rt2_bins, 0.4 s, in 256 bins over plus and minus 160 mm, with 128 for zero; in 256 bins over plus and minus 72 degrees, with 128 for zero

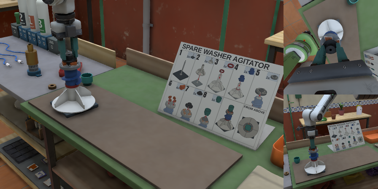R 662 203 225, 0 0 -100, 98 -18 0, 36. Base. Camera 39 -763 635, 64 62 -46, 69 -72 1

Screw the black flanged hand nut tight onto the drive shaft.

0 127 128 129 128 128 128 255 128 128 128
